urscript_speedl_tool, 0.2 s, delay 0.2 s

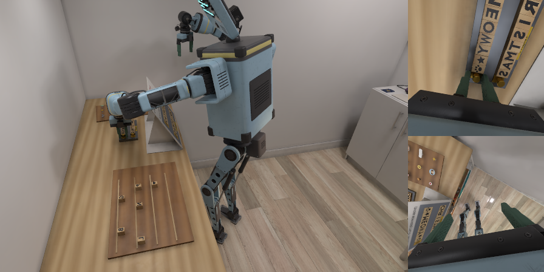R -111 493 1716, 0 100 0, 58 0 82, 110. L -436 819 1212, -1 100 -1, 97 1 23, 26. Base. Camera 849, 1 56 83, 100 -2 0

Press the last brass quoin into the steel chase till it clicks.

speedl(in_tool([0.000, 0.000, 0.000, 0.00, 0.00, 0.00]), a=5) # right
rq_move(0) # right
speedl(in_tool([0.017, 0.005, -0.134, 0.00, 0.00, 0.00]), a=5) # left
rq_move(119) # left
set_base([0.000, 0.000, 0.00])
